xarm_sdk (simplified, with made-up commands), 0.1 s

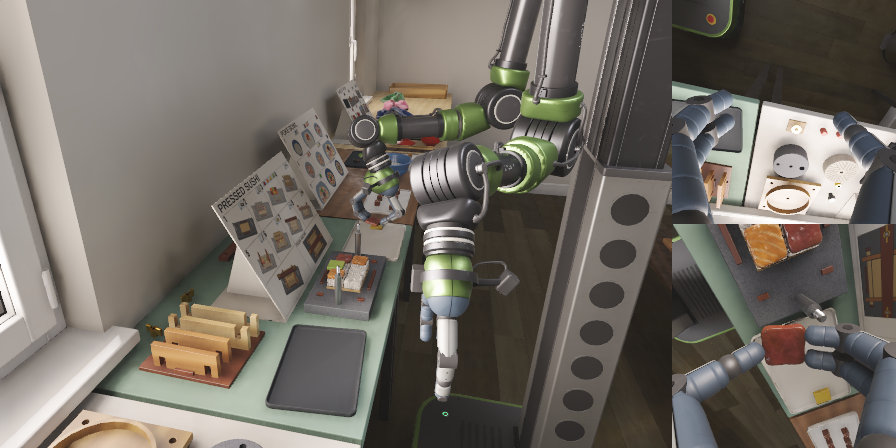R 391 -71 917, 13 1 -99, 96 -24 13, 32, tips 0 -25 129, 12 25 130, -12 24 130. L 196 541 1012, 0 0 -100, -16 99 0, 92, tips 0 55 145, 12 -54 147, -12 -54 146. Base. Camera 198 1061 1428, 23 -88 -41, -97 -25 0
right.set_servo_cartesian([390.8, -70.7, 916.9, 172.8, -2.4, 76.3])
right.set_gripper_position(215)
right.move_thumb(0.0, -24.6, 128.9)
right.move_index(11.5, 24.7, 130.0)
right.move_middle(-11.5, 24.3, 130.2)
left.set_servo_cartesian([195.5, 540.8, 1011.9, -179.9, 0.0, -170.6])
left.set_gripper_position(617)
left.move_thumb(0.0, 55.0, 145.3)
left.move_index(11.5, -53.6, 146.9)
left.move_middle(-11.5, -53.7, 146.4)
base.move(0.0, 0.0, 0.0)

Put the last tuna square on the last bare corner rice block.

right.set_servo_cartesian([398.6, 8.5, 942.1, 179.7, -0.2, 48.6])
right.set_gripper_position(114)
right.move_thumb(0.0, -19.4, 127.0)
right.move_index(11.5, 20.2, 128.5)
right.move_middle(-11.5, 20.1, 129.4)
left.set_servo_cartesian([195.9, 541.0, 1011.7, -179.8, 0.0, -170.6])
left.set_gripper_position(620)
left.move_thumb(0.0, 54.7, 145.3)
left.move_index(11.5, -53.4, 146.8)
left.move_middle(-11.5, -53.5, 146.3)
